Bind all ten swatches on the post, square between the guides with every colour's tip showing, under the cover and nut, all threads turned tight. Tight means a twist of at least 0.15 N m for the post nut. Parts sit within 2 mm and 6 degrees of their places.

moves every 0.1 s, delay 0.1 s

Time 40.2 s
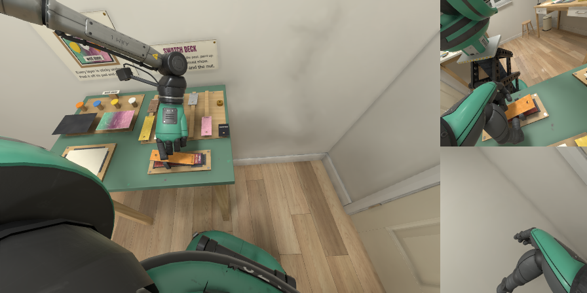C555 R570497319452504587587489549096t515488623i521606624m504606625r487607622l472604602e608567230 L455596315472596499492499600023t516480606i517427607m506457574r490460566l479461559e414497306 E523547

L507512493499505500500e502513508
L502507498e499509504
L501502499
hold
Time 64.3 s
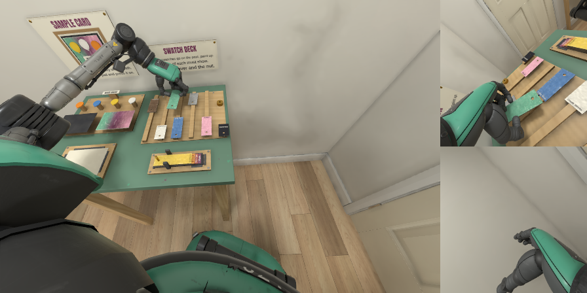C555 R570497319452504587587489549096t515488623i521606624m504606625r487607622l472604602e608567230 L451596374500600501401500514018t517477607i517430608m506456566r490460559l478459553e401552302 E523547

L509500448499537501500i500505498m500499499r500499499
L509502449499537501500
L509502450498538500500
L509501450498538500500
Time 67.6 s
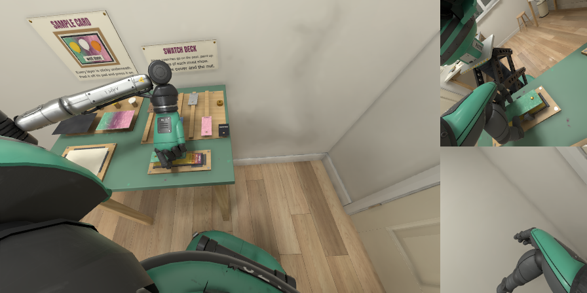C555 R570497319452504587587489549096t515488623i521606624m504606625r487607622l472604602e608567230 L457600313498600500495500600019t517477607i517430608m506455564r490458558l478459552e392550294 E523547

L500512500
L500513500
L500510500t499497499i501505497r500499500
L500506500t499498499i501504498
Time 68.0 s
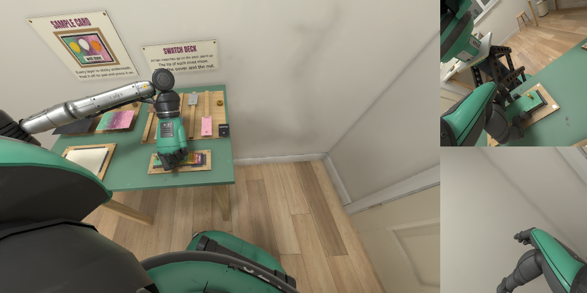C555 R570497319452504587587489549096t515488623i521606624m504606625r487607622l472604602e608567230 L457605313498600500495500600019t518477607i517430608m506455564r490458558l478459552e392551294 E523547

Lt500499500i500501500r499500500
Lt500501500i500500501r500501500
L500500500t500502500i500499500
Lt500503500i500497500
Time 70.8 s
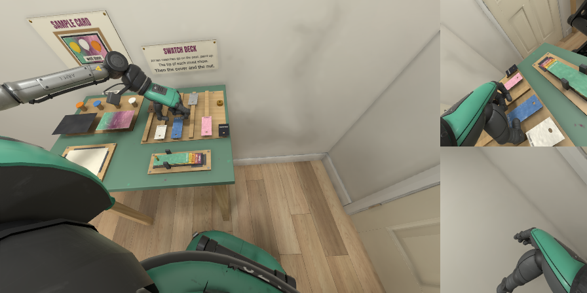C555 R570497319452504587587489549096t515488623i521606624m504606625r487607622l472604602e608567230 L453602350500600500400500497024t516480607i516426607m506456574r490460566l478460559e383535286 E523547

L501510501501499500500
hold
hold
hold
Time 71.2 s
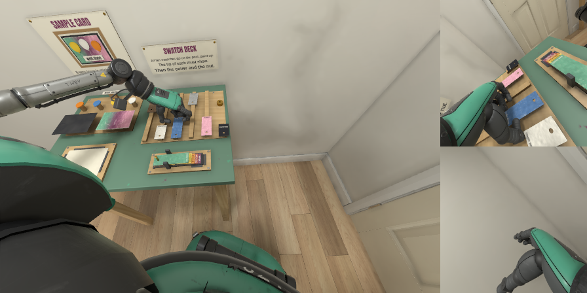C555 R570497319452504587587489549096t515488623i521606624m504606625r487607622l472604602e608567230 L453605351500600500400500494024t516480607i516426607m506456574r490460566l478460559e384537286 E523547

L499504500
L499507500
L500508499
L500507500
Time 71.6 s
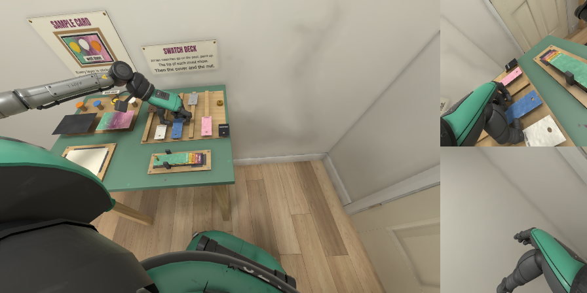C555 R570497319452504587587489549096t515488623i521606624m504606625r487607622l472604602e608567230 L453607351500600500400500495024t516480607i516426607m506456574r490460566l478460559e384537286 E523547

L500505500
L500503500t500498500i500502500
Lt501496500i501505501
Lt501495500
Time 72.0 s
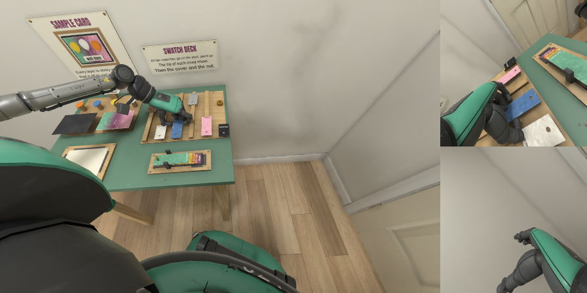C555 R570497319452504587587489549096t515488623i521606624m504606625r487607622l472604602e608567230 L453609351500600500400500495022t517479607i517428608m506456574r490460566l478460559e384538286 E523547

Li501505500
Lt500501500i500501500
Lt500499499i500503498m500500499r500500499l501500499
Lt500497498i501504498m500500497r500500497l501500497
L500498500t500497499i500503499
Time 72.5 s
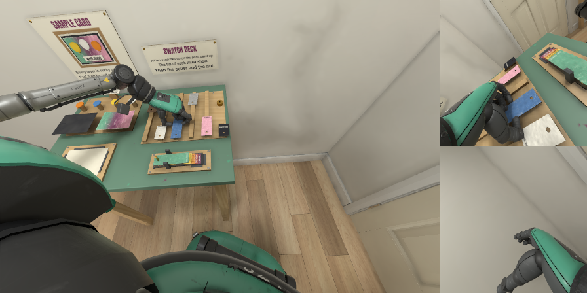C555 R570497319452504587587489549096t515488623i521606624m504606625r487607622l472604602e608567230 L453609351500600500400500495019t517478607i517431608m506456574r490460566l479460559e384538286 E523547

L500494500t500496499i501505499m500500497r500500497
L500485499500501500500m500500497r500500497l500500498
L500476497500504500500m500500497l500500498
L502470490500514500500m500500497r500500497l500500498
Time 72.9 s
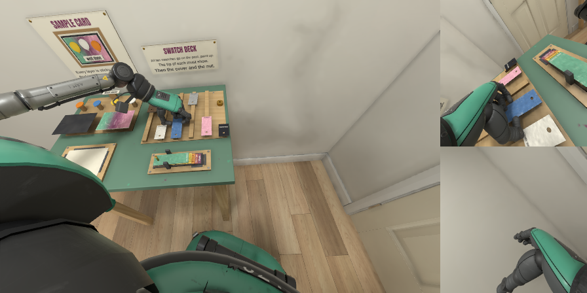C555 R570497319452504587587489549096t515488623i521606624m504606625r487607622l472604602e608567230 L453607351500600500400500495019t517477607i517431608m506456570r490460562l479460556e384537286 E523547

L504471481499526501500m500500497l500499498
L506480473499534501500
L507490470499537501500m500500497r499499499l500499498
L507497470499538501500
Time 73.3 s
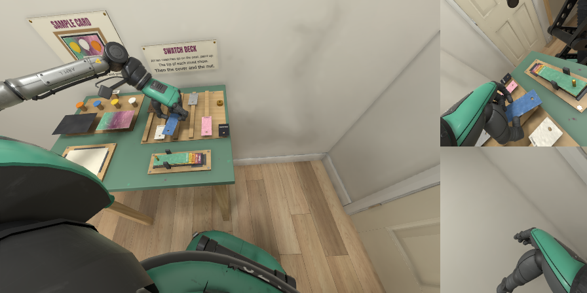C555 R570497319452504587587489549096t515488623i521606624m504606625r487607622l472604602e608567230 L454596344499600500403499525019t517477607i517431608m506456566r491460559l479460554e384537287 E523547

L507499471499539501500
L507500471499539501500r500499499
L507501471499539501500
L507502470499538502500
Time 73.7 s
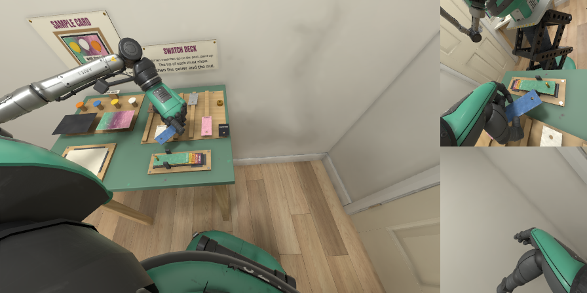C555 R570497319452504587587489549096t515488623i521606624m504606625r487607622l472604602e608567230 L457595332499600500430499571018t517477607i517431608m506456564r490459559l478459552e388544291 E523547

L508501469499537502500m500499500r500499499
L508501469499534501500
L507501470499530501500
L505501476499521501500e507503506
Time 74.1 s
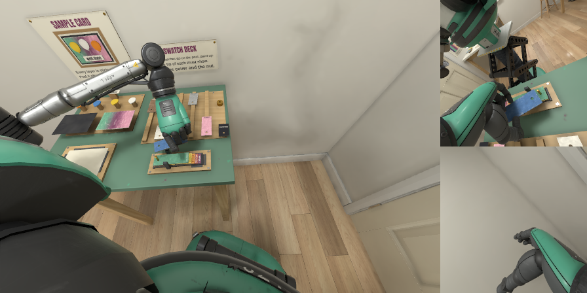C555 R570497319452504587587489549096t515488623i521606624m504606625r487607622l472604602e608567230 L460596319498600500479499598019t517477607i517431608m506455564r490458557l478459552e394552296 E523547

L503500484499512501500e503498504
L502500493
L501500497499501500500
hold
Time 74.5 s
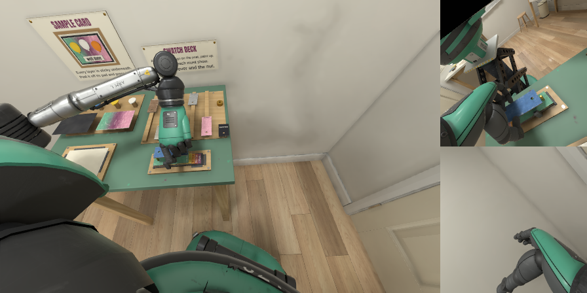C555 R570497319452504587587489549096t515488623i521606624m504606625r487607622l472604602e608567230 L462596313496600500495500600019t517477607i517431608m506455564r490458557l478459552e395551297 E523547

hold
L495501500
L491503499500499500500
L489505499
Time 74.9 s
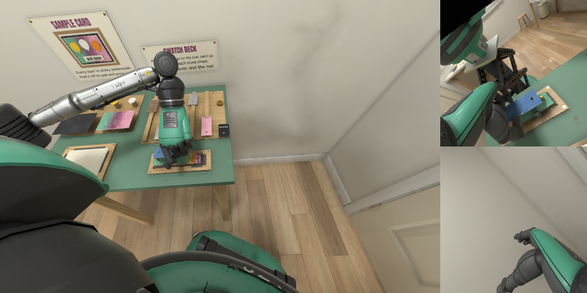C555 R570497319452504587587489549096t515488623i521606624m504606625r487607622l472604602e608567230 L460596313496600500494500600019t517477607i517431608m506455564r490458557l478459552e394550296 E523547

L490505499
L493505499
L496504500
L499503500
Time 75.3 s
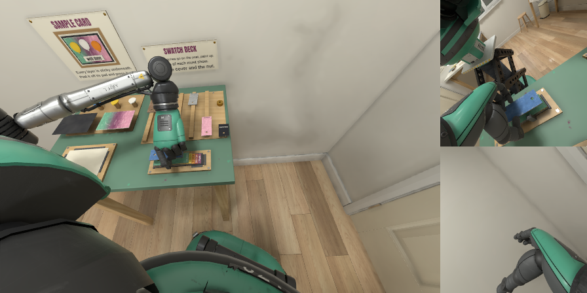C555 R570497319452504587587489549096t515488623i521606624m504606625r487607622l472604602e608567230 L457598312497600500494500600019t517477607i517431608m506455564r490458557l478459552e392549295 E523547

L500503500
L500504500
L500504500
hold
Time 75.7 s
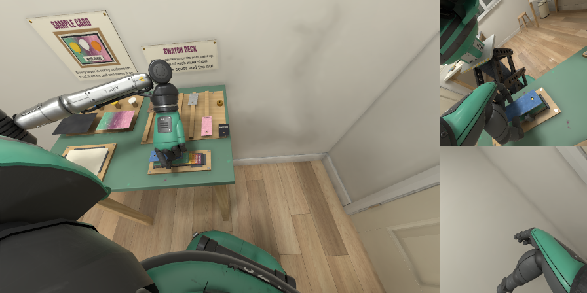C555 R570497319452504587587489549096t515488623i521606624m504606625r487607622l472604602e608567230 L457600313497600500494500600019t517477607i517431608m506455564r490458557l478459552e392549294 E523547

hold
hold
L500503499
L500506499
L500510500
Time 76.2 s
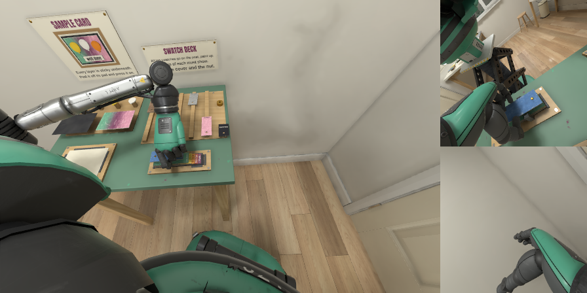C555 R570497319452504587587489549096t515488623i521606624m504606625r487607622l472604602e608567230 L457601313497600500494500600019t517477607i517431608m506455564r490458557l478459552e392549294 E523547

L500512500
L500510500
L500507500t500497499i500503499
Lt500499500i500501500
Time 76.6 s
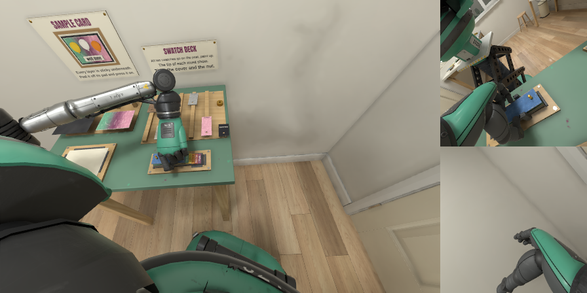C555 R570497319452504587587489549096t515488623i521606624m504606625r487607622l472604602e608567230 L457605312496600500494500600019t517477607i518431608m506455564r490458557l478459552e392550294 E523547

Lt500501500i500499500
Lt500502500
Lt500503500i500497500
Lt499503500i499495500m500501502r500500502l500500502
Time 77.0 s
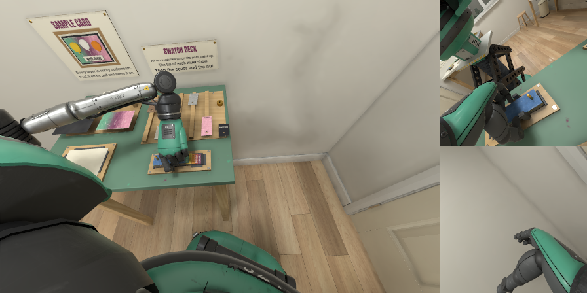C555 R570497319452504587587489549096t515488623i521606624m504606625r487607622l472604602e608567230 L457606312496600500494500600021t517478607i517430608m506455564r490458557l478459552e392551294 E523547

Lm500501505r500502503
Li499498499m500501507r500501506l500502505
Lm500500506
L500497500m500500505r500500504l500500503
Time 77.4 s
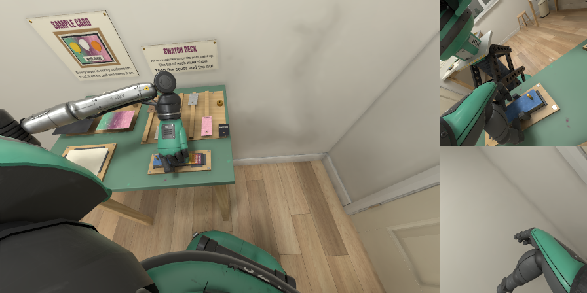C555 R570497319452504587587489549096t515488623i521606624m504606625r487607622l472604602e608567230 L457606312496600500494500600025t516481607i516426608m506456570r490460562l478460556e392551294 E523547

L500493500l501500502
L500485500r500500502
L501478501500499500500
L505477508500494500500l500500501
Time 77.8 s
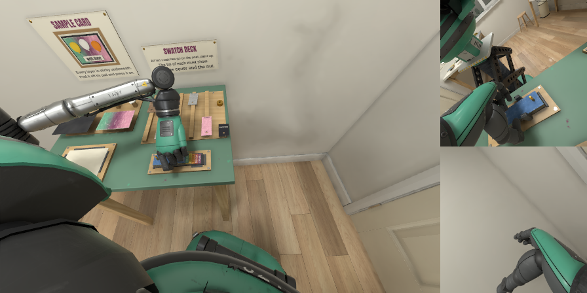C555 R570497319452504587587489549096t515488623i521606624m504606625r487607622l472604602e608567230 L457602313496600500494500600025t516481607i516426607m506456574r490460565l479461558e392550294 E523547

L509481516500487500500t500499499r500500501l500500501
L514488525501477499500
L517495531501469499500
L518499532501465499500
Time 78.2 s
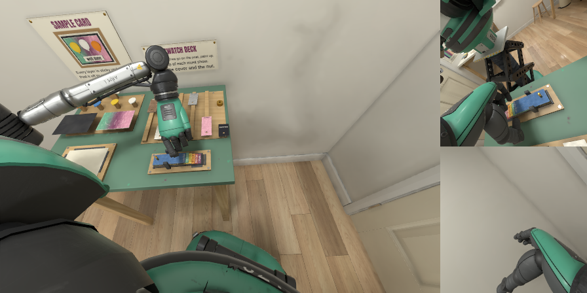C555 R570497319452504587587489549096t515488623i521606624m504606625r487607622l472604602e608567230 L461595320497600500471499596024t516480606i516426607m506456574r490460566l479461559e393549296 E523547

L517501530501463499500
L516501528501462499500
L515501528501462499500
L515501528502463499500
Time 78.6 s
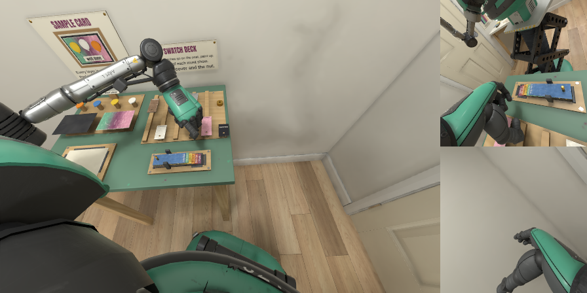C555 R570497319452504587587489549096t515488623i521606624m504606625r487607622l472604602e608567230 L468595332498600498427499569024t516480606i516426607m506456574r490460566l479461559e394550297 E523547

L515503528502463499500
L517505529501463498500
L518508531501463498500
L517513529502468499500
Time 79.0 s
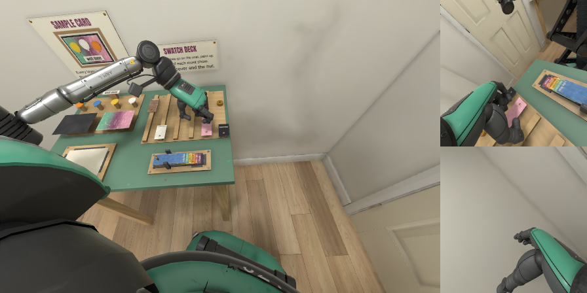C555 R570497319452504587587489549096t515488623i521606624m504606625r487607622l472604602e608567230 L475597346500600499402500518024t516480606i516426607m506456574r490460566l479461559e394550296 E523547

L514517525502476500500
L509518515501486500500
L504516507
L501510501
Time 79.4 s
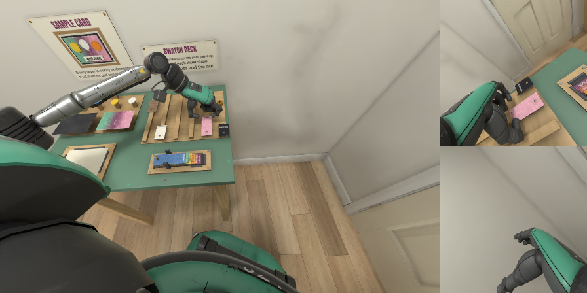C555 R570498319452504587587489549096t515488623i521606624m504606625r487607622l472604602e608567230 L479603352500600499400500495024t516480606i516426607m506456574r490460566l479461559e395553297 E523547

L500504500
hold
hold
L500504499
L500508499
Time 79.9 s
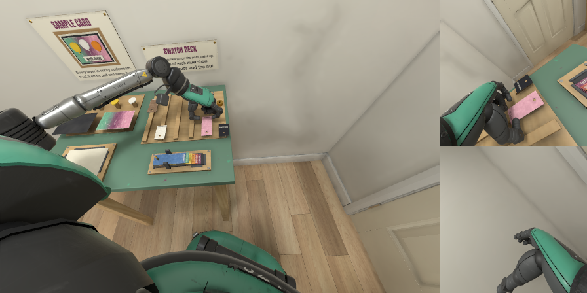C555 R570497319452504587587489549096t515488623i521606624m504606625r487607622l472604602e608567230 L479605353500600500400500495024t516480606i516426607m506456574r490460566l479461559e396554297 E523547

L500510499
L501508500
L500505500
L500503500t500499500i500503500
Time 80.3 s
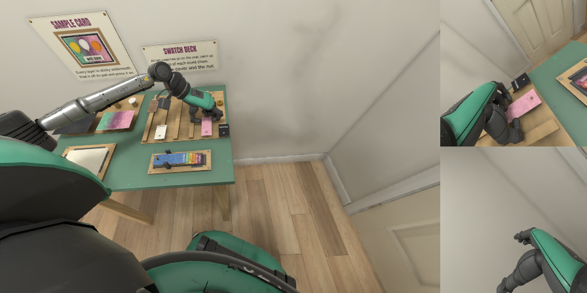C555 R570497319452504587587489549096t515488623i521606624m504606625r487607622l472604602e608567230 L480609352500600500400500495024t516480606i516426607m506456574r490460566l479461559e396555296 E523547

Lt501496500i501505500
hold
Lt501496500i501505500
Lt500501500i500501500
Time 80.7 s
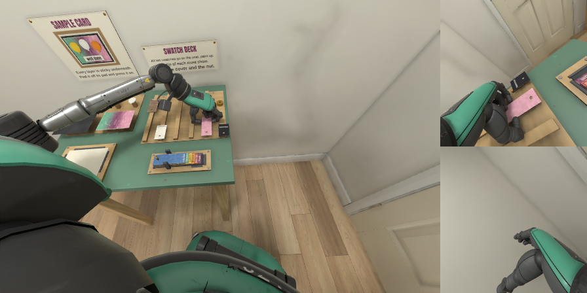C555 R570497319452504587587489549096t515488623i521606624m504606625r487607622l472604602e608567230 L480609353500600500400500495019t517477606i517430608m506456574r490460566l479461559e396555296 E523547

Lt500499499i500502499m500500499r500500499l500500499
Lt500497499i500503499m500500497r500500497l501500497
L500498500t500496499i500504499
L500495500m500500497r500500497
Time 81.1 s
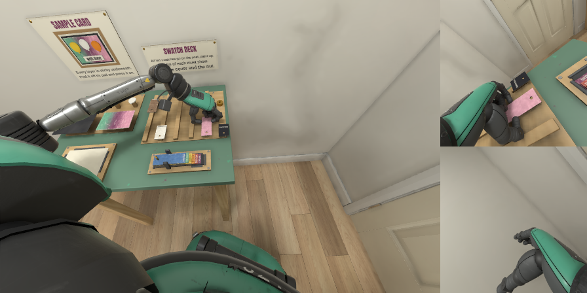C555 R570497319452504587587489549096t515488623i521606624m504606625r487607622l472604602e608567230 L480609352500600500400500495019t517477606i517430608m506456571r490460564l479461557e396555296 E523547

L500486499m500500497r500500497l500500498
L499478498500502500500m500500497l500500498
L496472493500510500500m500500497r500500497l500500498
L494472485500520500500m500500497r500500497l500499498
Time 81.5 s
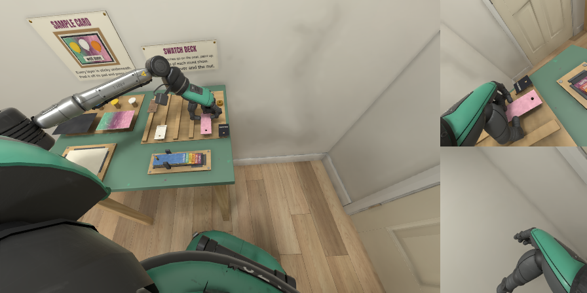C555 R570497319452504587587489549096t515488623i521606624m504606625r487607622l472604602e608567230 L479603352500600500400500497018t517477606i517430608m506456568r490460561l479461555e396553297 E523547

L490477478500528500500
L488486473499532501500m500499498r500499498l500499498
L487495471499534501500
L487499472499535501500
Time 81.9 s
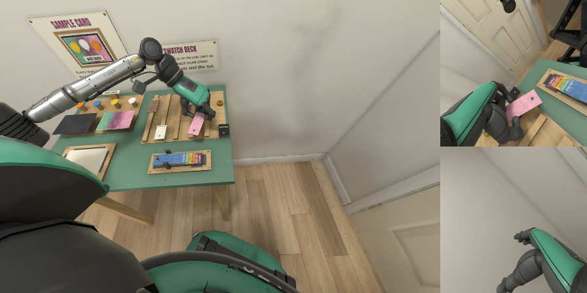C555 R570497319452504587587489549096t515488623i521606624m504606625r487607622l472604602e608567230 L475595342499600500409499541019t517477606i517430608m506455565r490459558l478460552e395551297 E523547

L487501472499535501500i501505498m500500499r499499499l500499500
L488501473499535501500
L488501473499534501500
L488501472498534501500
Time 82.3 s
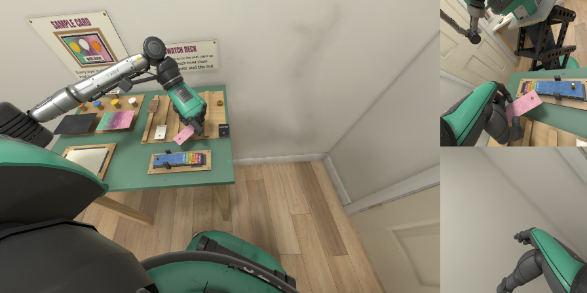C555 R570497319452504587587489549096t515488623i521606624m504606625r487607622l472604602e608567230 L470595331499600501438499578019t517477606i517430608m506455564r490458557l478459552e396552298 E523547

L487501470498535501500
L487501470499534501500
L487501471500529501500
L488501473499523501500
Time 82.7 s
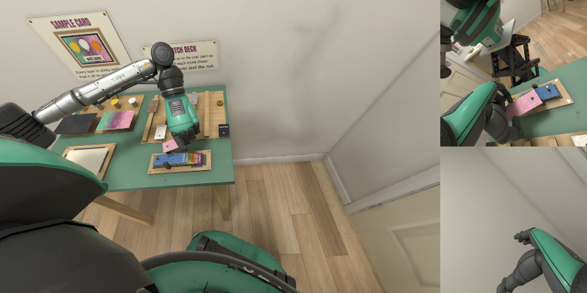C555 R570497319452504587587489549096t515488623i521606624m504606625r487607622l472604602e608567230 L465595320499600500474499597019t517477606i517430608m506455564r490458557l478459552e397552298 E523547

L491501480499516501500
L494501487499509501500
L497501494499504501500
hold
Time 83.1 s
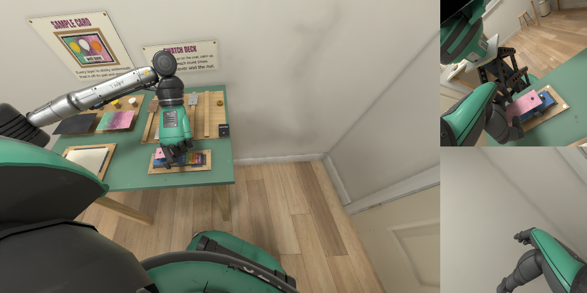C555 R570497319452504587587489549096t515488623i521606624m504606625r487607622l472604602e608567230 L462596313498600500494500600019t517477606i517430608m506455564r490458557l478459552e395551297 E523547

hold
hold
L496501499
L491502499500499501500
L489503500500499502500
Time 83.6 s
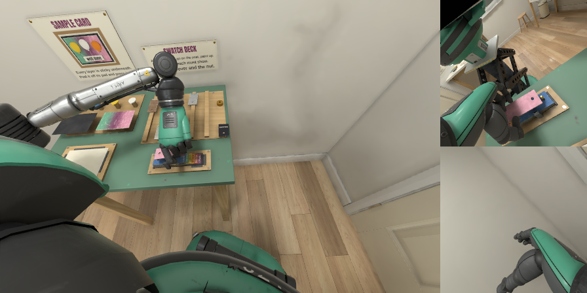C555 R570497319452504587587489549096t515488623i521606624m504606625r487607622l472604602e608567230 L461596313497600499495500600019t517477606i517430608m506455564r490458557l478459552e394550296 E523547

L489504500
L493504500
L497504500
L499503500
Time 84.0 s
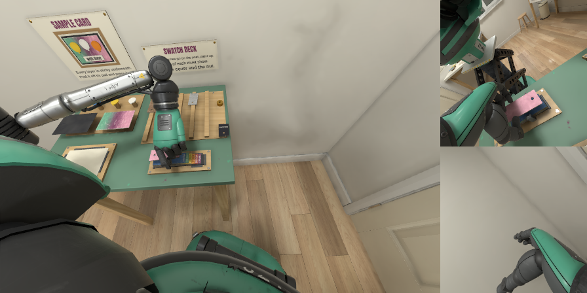C555 R570497319452504587587489549096t515488623i521606624m504606625r487607622l472604602e608567230 L457598313496600499494500600019t517477606i517430608m506455564r490458557l478459552e392549295 E523547

L500504500
L500504500
L500504499
L500502499
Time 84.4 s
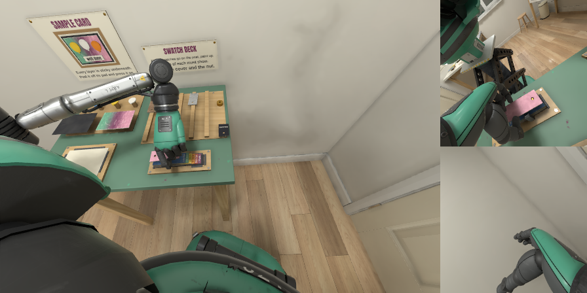C555 R570497319452504587587489549096t515488623i521606624m504606625r487607622l472604602e608567230 L457599313496600499494500600019t517477606i517430608m506455564r490458557l478459552e392549295 E523547

hold
hold
L500501500
L500502501
L500504500
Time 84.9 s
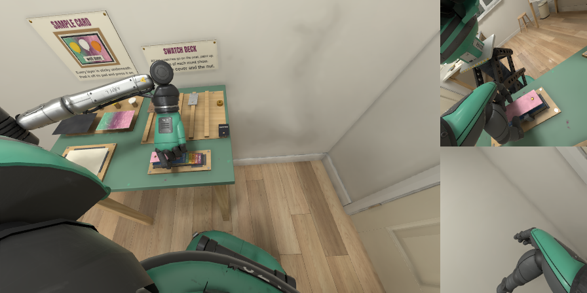C555 R570497319452504587587489549096t515488623i521606624m504606625r487607622l472604602e608567230 L457600313496600499494500600019t517477606i517430608m506455564r490458557l478459552e392549295 E523547

L500507500
L500509500
L500510500
L500507500
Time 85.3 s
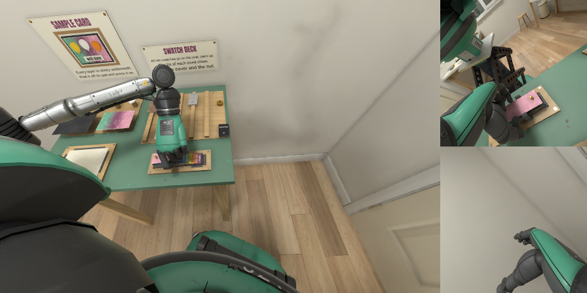C555 R570497319452504587587489549096t515488623i521606624m504606625r487607622l472604602e608567230 L457603313496600499494500600019t517477606i517430608m506455564r490458557l478459552e393551295 E523547

L500504500t499498499i500504499
L500502500t500499500i500501500
Lt500501500i500499500
Lt500502500
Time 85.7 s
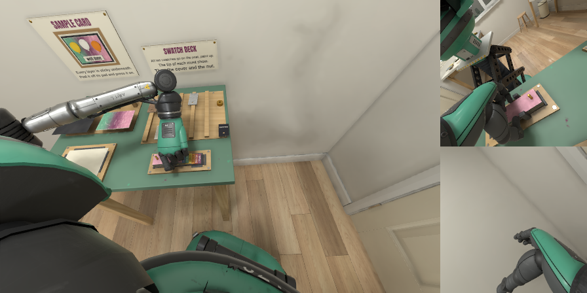C555 R570497319452504587587489549096t515488623i521606624m504606625r487607622l472604602e608567230 L457605313495600499494500600019t517477607i517430608m506455564r490458557l478459552e393551294 E523547

Lt500503500i500497500
Lt500503500i500496500m500500502r500501502l500501501
Lm500501505r500500503l500500503
Lm500501507r500501503l501502505
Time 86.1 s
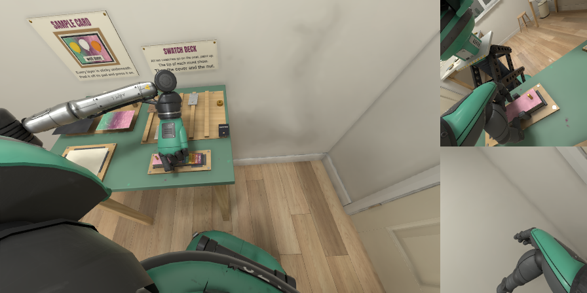C555 R570497319452504587587489549096t515488623i521606624m504606625r487607622l472604602e608567230 L457605313496600499494500600023t517480607i517428608m506455565r490458558l478459553e393551294 E523547

L500499500m500500506r500500502l500501503
L500497500m500500505r500500502
L500493500r500500502l500500502
L500486500
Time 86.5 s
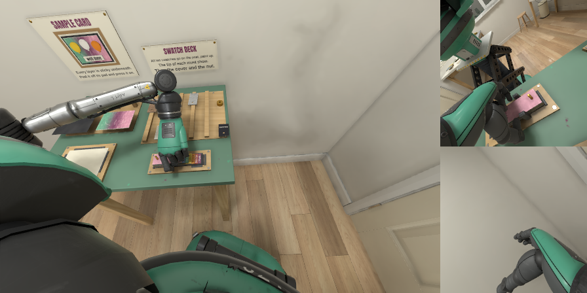C555 R570497319452504587587489549096t515488623i521606624m504606625r487607622l472604602e608567230 L457605313496600499494500600024t517481607i517426608m506456572r490459561l478460556e393551294 E523547

L499479501r500500502
L495478508500496500500r500500502l501500501
L490482517500491500500r500500502
L483489531501483500500r500500502
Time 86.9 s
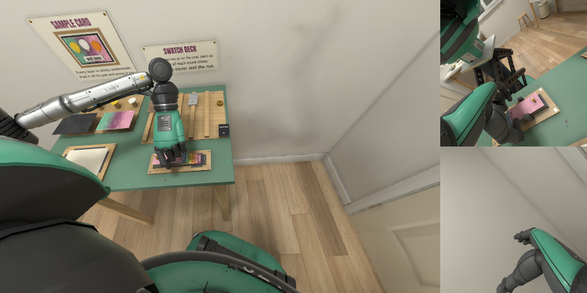C555 R570497319452504587587489549096t515488623i521606624m504606625r487607622l472604602e608567230 L456598314496600500492500600024t517481607i517426608m506456574r490459564l478460558e392549295 E523547

L478495541501476500500l500501501
L476499545501470499500r500501501
L476501544501467499500i499500500
L477502542501465499500
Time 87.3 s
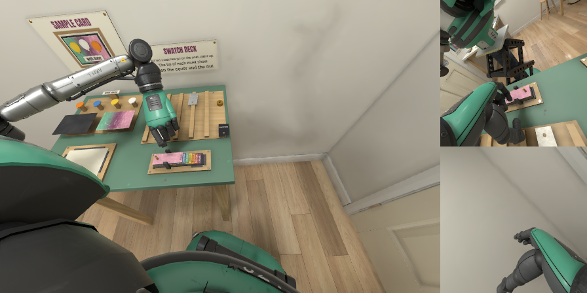C555 R570497319452504587587489549096t515488623i521606624m504606625r487607622l472604602e608567230 L448595329496600499462499592024t517481607i517426608m506456574r490459566l478461560e390545293 E523547

L478501540501465499500
L478501539501465499500
L479501540502465499500
L478502541502465499500
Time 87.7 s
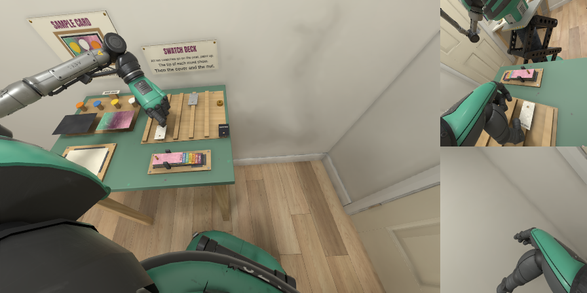C555 R570497319452504587587489549096t515488623i521606624m504606625r487607622l472604602e608567230 L438596348498600498419500559024t517481607i516426608m506456574r490460566l478461560e388542291 E523547

L477502542501465499500
L476504544501467499500
L477507544501470500500
L481514538502477500500
